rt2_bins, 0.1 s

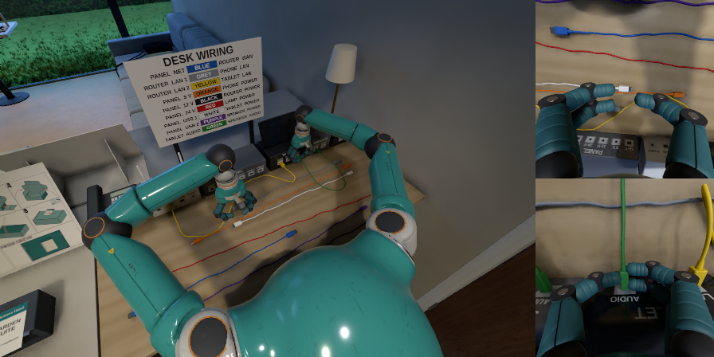R 618 -338 28, 1 0 -100, 0 100 0, 5, tips 0 -12 129, 12 10 130, -12 10 130. L 410 47 129, -5 -6 -100, 0 100 -6, 23, tips 0 21 129, 12 -19 131, -12 -19 130. Base. Camera -28 170 754, 61 -33 -72, -49 -87 -1

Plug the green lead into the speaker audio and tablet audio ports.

0 129 128 128 128 128 128 255 128 128 128 128 128 128 128 128 128 128 128 128 128 128 128 208 128 128 128 128 128 128 128 128 128 128 128 128
